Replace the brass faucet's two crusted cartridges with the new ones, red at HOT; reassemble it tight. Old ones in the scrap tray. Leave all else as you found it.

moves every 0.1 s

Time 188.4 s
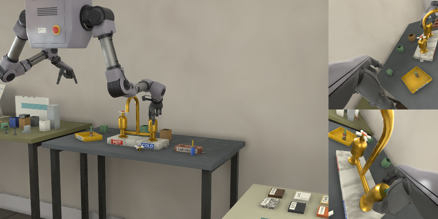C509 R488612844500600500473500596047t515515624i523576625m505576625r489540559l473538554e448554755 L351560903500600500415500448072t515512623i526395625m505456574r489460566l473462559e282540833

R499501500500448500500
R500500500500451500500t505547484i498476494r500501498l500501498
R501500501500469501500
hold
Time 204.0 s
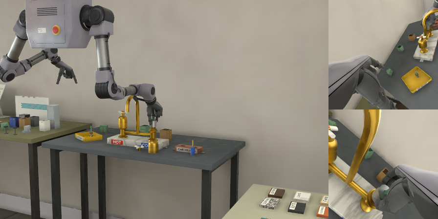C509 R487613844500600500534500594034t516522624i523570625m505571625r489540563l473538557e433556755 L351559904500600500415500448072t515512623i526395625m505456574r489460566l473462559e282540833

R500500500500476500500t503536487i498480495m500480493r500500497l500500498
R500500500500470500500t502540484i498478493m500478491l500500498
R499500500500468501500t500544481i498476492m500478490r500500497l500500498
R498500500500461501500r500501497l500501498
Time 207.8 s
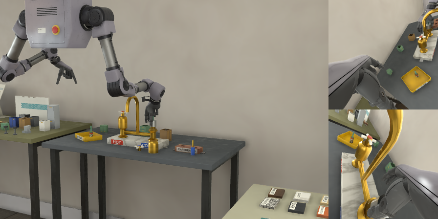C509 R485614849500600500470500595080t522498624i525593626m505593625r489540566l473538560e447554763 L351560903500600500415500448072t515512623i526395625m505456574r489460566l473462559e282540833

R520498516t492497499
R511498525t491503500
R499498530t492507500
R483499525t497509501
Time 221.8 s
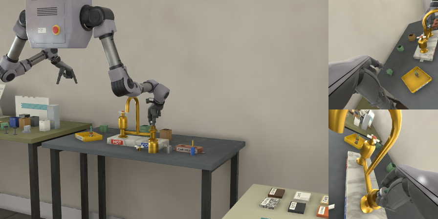C509 R487614844498600503464496593017t515529625i522561625m505561626r489540566l473538559e453553756 L351560904500600500415500448072t515512623i526395625m505456574r489460566l473462559e282540833

Ri500495500
Rt500503499i500499500m500498499
Rt501519495i499493497m500490496r500500498l500500499
Rt502529490i499488495m500485494r500500497l500500497
R500499500t503531488i499485494m500485493
R500495500t504532486i499484493m500483492r500500497
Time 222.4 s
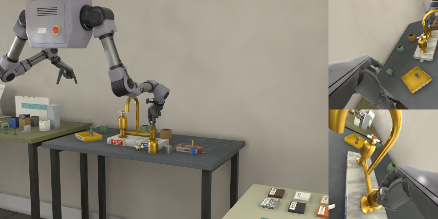C509 R487615844498600503464496593013t515531624i521559625m505560625r489540563l473538557e453553756 L351560904500600500415500448072t515512623i526395625m505456574r489460566l473462559e282540833

R500490500r500500497l500500498
R501485501t505536483i499482492m500480490l500500498
R501482501t505539480i498480491m500478488r500500497l500500498
R501477501t506542477i498479490m500477487l500501498
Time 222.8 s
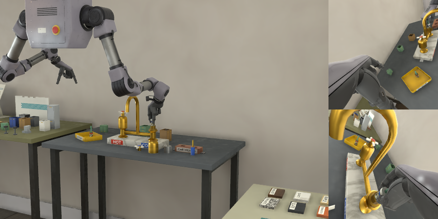C509 R487610843498600503464496593012t515532624i521558625m505560626r489540560l473538555e454552755 L351559903500600500415500448072t515512623i526395625m505456574r489460566l473462559e282540833

R501477501r500501497l500501498
R500479500l500501498
R497484496t506541478r500501498l500501498
R490491484
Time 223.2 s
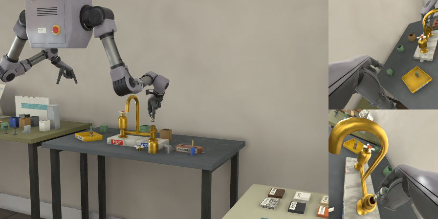C509 R487601843499600503464496593012t515533624i521558625m505560626r488541557l472539552e456552752 L351559904500600500415500448072t515512623i526395625m505456574r489460566l473462559e282540833

R483495471
R478501461r500502499l500501499
R475505458
R471508459
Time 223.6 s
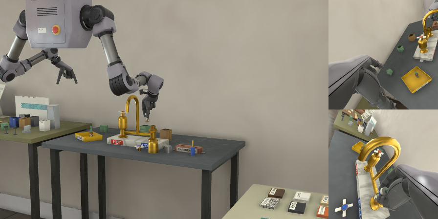C509 R478601828499600503464496593012t515533624i521558625m505560626r488543556l472540551e453548734 L351560904500600500415500448072t515512623i526395625m505456574r489460566l473462559e282540833

R467509462
R462509468
R458509474
R454510481
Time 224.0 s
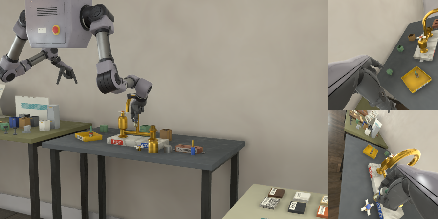C509 R462605813499600503464496593012t515533624i521558625m505560626r488543556l472540551e438545719 L351560903500600500415500448072t515512623i526395625m505456574r489460566l473462559e282540833

R453510488
R452509494
R456508497
R467506499m500476486
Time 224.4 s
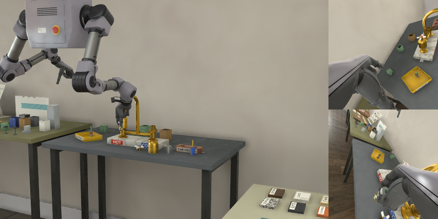C509 R442609810499600503464496593012t515533624i521558625m505560626r488543556l472540551e410545721 L351559904500600500415500448072t515512623i526395625m505456574r489460566l473462559e282540833

R481503500
R492501500
R498500500
hold
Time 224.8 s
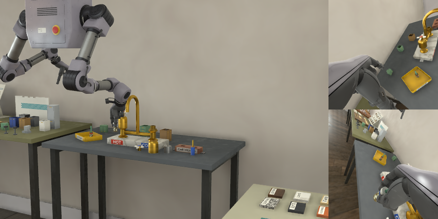C509 R437610810499600503464496593012t515533624i521558625m505560626r488543556l472540551e402544724 L351560904500600500415500448072t515512623i526395625m505456574r489460566l473462559e282540833

hold
B501501500
B504506500
B509514500
B515523500
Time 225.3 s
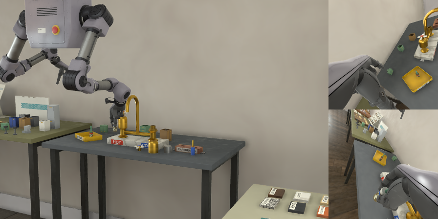C509 R435610812498600503464496593012t515533624i521558625m505560626r488543556l472540551e401544727 L350560906500600500415500448072t515512623i526395625m505456574r489460566l473462559e281540836

B519530500
B523537500
B527543500
B530547500
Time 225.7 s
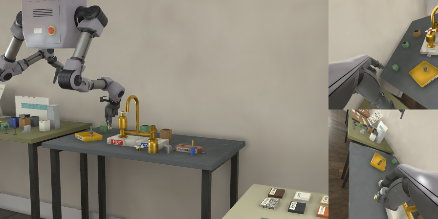C509 R425610828498600503464496593012t515533624i521558625m505560626r488543556l472540551e391544742 L340560922500600500415500448072t515512623i526395625m505456574r489460566l473462559e271540852

B533550499
B535554499
R499499502 B536557500
B537558500
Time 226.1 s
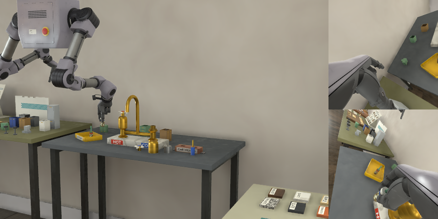C509 R413610849498600503464496593012t515533624i521558625m505560626r488543556l472540551e377544766 L328560943500600500415500448072t515512623i526395625m505456574r489460566l473462559e257540876

B538558500
B538558500
B536556500
B533552500
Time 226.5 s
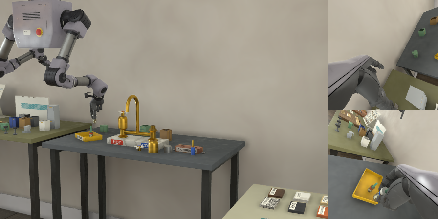C509 R397610875498600503464496593012t515533624i521558625m505560626r488543556l472540551e361544792 L312559969500600500415500448072t515512623i526395625m505456574r489460566l473462559e241540902

B531548499
B529545499
Ri498480491m500475485 B525539500
B520533500
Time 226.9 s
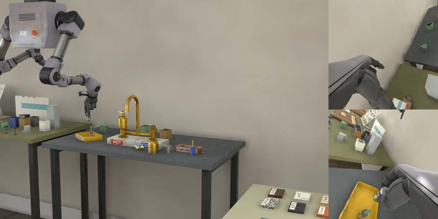C509 R384610898498600503464496593012t515533624i521558625m505560626r488543556l472540551e349544812 L298559992500600500415500448072t515512623i526395625m505456574r489460566l473462559e230540922

B516525500
B512518500
B507511500
hold
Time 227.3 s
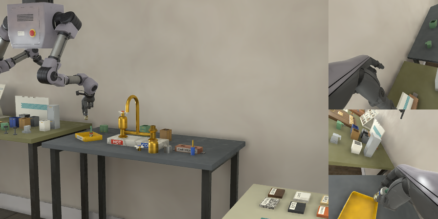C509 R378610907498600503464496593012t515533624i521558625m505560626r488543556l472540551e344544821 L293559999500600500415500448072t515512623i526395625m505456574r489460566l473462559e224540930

hold
hold
hold
hold
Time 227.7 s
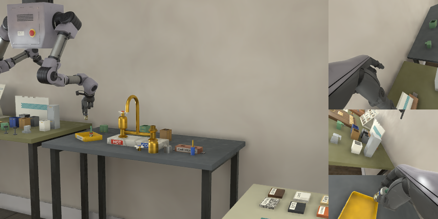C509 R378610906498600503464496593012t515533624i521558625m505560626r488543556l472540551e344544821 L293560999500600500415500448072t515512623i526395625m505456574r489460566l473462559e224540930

hold
R501506498
R501513497
R502525496
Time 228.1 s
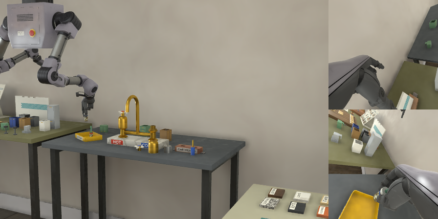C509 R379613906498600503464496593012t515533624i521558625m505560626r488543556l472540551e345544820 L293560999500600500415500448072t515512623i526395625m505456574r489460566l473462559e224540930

R502535497
R501541497
R500540499500500499500
R500531500
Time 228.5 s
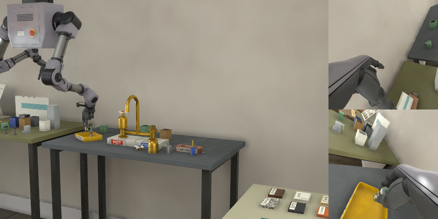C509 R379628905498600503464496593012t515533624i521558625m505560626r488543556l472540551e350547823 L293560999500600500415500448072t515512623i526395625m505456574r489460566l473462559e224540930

R500522500
R500516499
R500511500
hold
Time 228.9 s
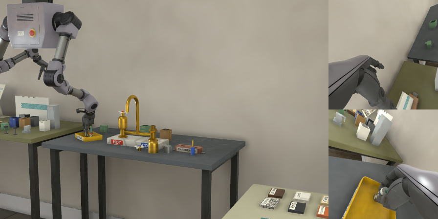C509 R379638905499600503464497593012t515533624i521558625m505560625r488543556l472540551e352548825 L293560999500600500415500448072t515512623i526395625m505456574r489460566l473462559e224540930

hold
hold
R500501500t504532486i499485494m500480489
Rt501512497i500495498m500493497
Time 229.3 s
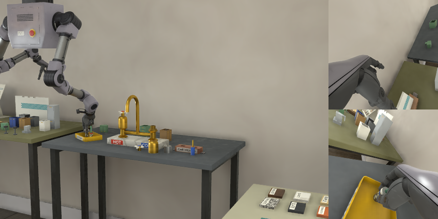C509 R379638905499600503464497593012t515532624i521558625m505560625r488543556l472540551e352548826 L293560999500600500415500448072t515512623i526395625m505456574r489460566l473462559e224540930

Rt500499500i500501500m500501500
hold
Ri500501500m500501500
Rt500501499i500501500m500501500
R500500500t500498499i500503500m500503500
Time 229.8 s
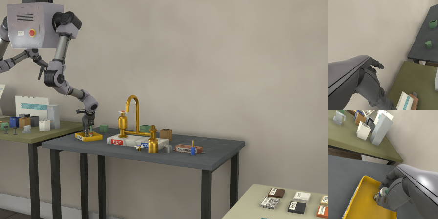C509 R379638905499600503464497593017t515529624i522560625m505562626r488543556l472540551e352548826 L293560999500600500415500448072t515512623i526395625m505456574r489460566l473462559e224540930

Rt500495500i501507500m500507500r500499503l500499502
Rt500491500i501510500m500509500r500497506l501498505
Rt500493500i501509500r500497506l501497506
Rt500497500r500498506l500498505
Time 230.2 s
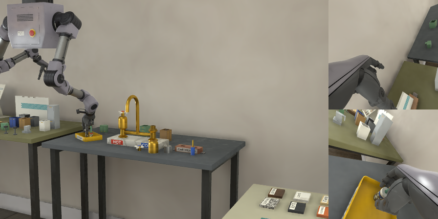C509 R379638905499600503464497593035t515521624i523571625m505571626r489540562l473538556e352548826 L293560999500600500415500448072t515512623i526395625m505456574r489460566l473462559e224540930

Rr500500505l500499504
R500499500
R500493500r500500502
R500484500
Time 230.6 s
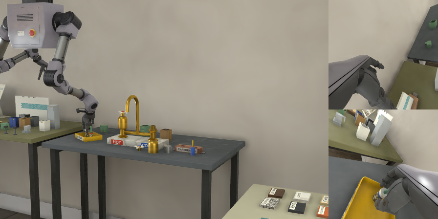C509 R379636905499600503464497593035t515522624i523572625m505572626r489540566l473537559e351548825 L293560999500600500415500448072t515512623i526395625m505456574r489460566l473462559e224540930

R500471500
R500461500
R499455500500502500500
R500450501500503500500
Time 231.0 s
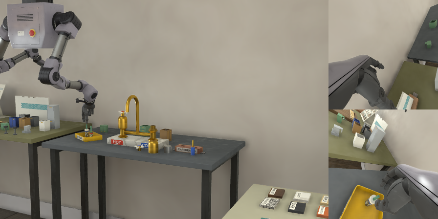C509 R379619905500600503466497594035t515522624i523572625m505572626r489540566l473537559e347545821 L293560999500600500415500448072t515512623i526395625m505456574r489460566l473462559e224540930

R501447501499504501500
R504447502499504501500
R509449506499504500500
R515450510499505500500
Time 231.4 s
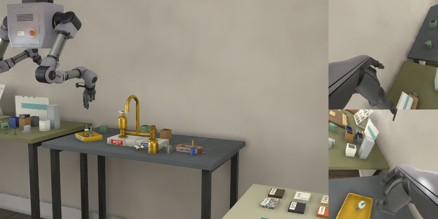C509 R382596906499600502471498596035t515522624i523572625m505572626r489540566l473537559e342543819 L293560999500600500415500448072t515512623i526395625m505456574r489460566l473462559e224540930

R523455514499505500500
R530459517499505500500
R536465520500504500500
R540470522500504500500
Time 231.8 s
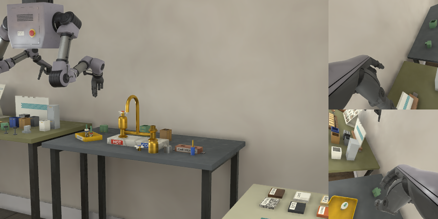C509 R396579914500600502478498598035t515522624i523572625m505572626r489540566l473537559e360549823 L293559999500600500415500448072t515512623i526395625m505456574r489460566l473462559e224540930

R541474523499504500500
R541476523499504500500
R541476524500505500500
R543476524500505500500
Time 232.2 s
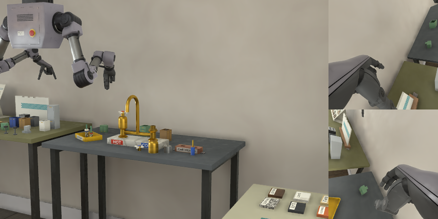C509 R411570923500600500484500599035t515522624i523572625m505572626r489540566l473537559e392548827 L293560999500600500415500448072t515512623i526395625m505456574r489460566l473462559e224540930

R540477523500504500500
R536479520500504500500
R527484515
R518490510500502499500
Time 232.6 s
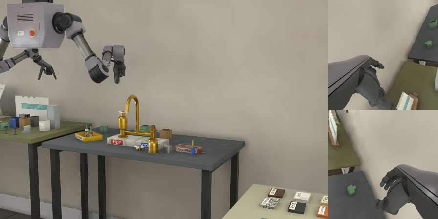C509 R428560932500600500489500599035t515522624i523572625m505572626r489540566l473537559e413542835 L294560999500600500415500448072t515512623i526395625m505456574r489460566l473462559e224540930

R508496505
hold
hold
hold
B500499500
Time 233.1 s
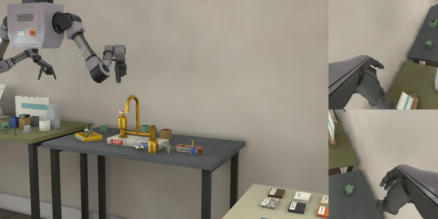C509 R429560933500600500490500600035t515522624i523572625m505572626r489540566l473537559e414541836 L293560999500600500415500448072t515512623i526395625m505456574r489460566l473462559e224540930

B499496500
B497490500
B494483500
B492476500
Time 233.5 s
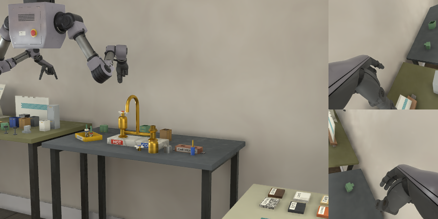C509 R433560929500600500490500600035t515522624i523572625m505572626r489540566l473537559e417542834 L297559997500600500415500448072t515512623i526395625m505456574r489460566l473462559e227540927

B490470500
B488464500
B486458500
B484453500
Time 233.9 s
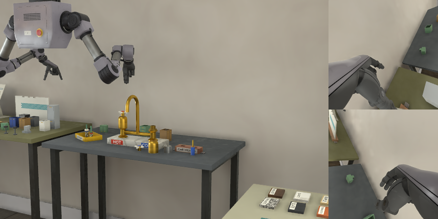C509 R443560918500600500490500600035t515522624i523572625m505572626r489540566l473537559e428542822 L308559986500600500415500448072t515512623i526395625m505456574r489460566l473462559e239540916

B483448500
B481443500
B481440500
R499500500 B480437500
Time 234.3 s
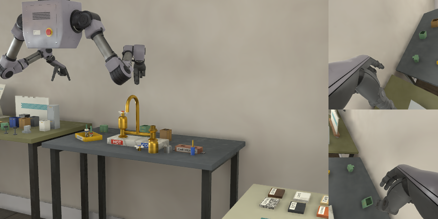C509 R464560898500600500490500600035t515522624i523572625m505572626r489540566l473537559e446542804 L328559966500600500415500448072t515512623i526395625m505456574r489460566l473462559e257540898

B478434500
B478433500
B477432500
B478433500
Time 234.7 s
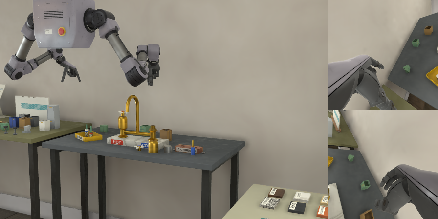C509 R484559879500600500490500600035t515522624i523572625m505572626r489540566l473537559e468542782 L348560946500600500415500448072t515512623i526395625m505456574r489460566l473462559e279540876

B478432500
B478434500
B478435500
B480437500
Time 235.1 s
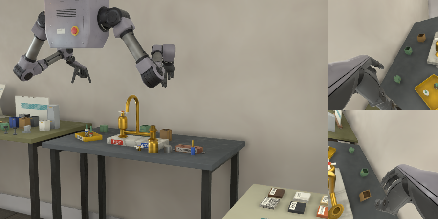C509 R507560855500600500490500600035t515522624i523572625m505572626r489540566l473537559e490541761 L372560922500600500415500448072t515512623i526395625m505456574r489460566l473462559e300540855

B481440500
B482445500
B484451500
B485455500
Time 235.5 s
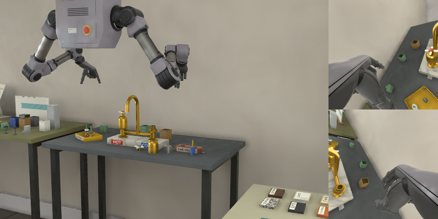C509 R523560840500600500490500600035t515522624i523572625m505572626r489540566l473537559e508541743 L388560907500600500415500448072t515512623i526395625m505456574r489460566l473462559e319540837

B486460500
B489466500
B491472500
B493479500
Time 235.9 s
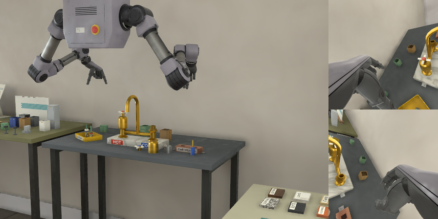C509 R535559828500600500490500600035t515522624i523572625m505572626r489540566l473537559e520541732 L400560896500600500415500448072t515512623i526395625m505456574r489460566l473462559e330540826

B496487500
B498493500
hold
hold
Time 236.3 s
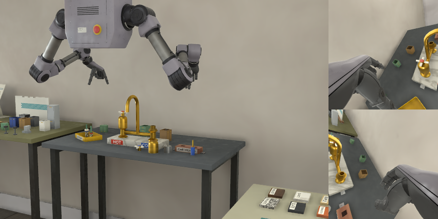C509 R538560825500600500490500600035t515522624i523572625m505572626r489540566l473537559e523541729 L402560893500600500415500448072t515512623i526395625m505456574r489460566l473462559e333540823

hold
hold
R500501499
R501505495500499500500
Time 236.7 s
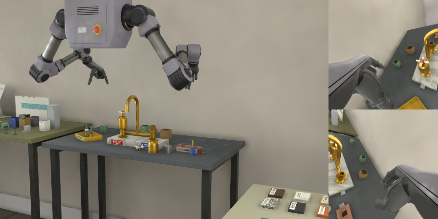C509 R537560825500600500490500600035t515522624i523572625m505572626r489540566l473537559e522541729 L402559893500600500415500448072t515512623i526395625m505456574r489460566l473462559e333540823

R502511489500497500500
R503522480500495500500
R504531473501494501500
R505537467501492501500
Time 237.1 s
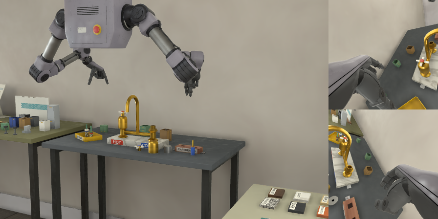C509 R539571816500600500482500598035t515522624i523572625m505572626r489540566l473537559e528532715 L402560893500600500415500448072t515512623i526395625m505456574r489460566l473462559e333540823

R506539465501491500500
R505540466501491500500
R505541468501492501500
R505544471501492501500
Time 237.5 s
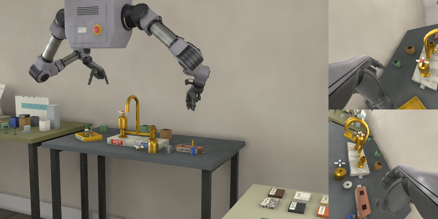C509 R542588801499600501470498595035t515522624i523572625m505572626r489540566l473537559e532518703 L402560893500600500415500448072t515512623i526395625m505456574r489460566l473462559e333540823

R505545476501491500500
R503549480501491500500
R503550485500491500500
R502549491500491500500
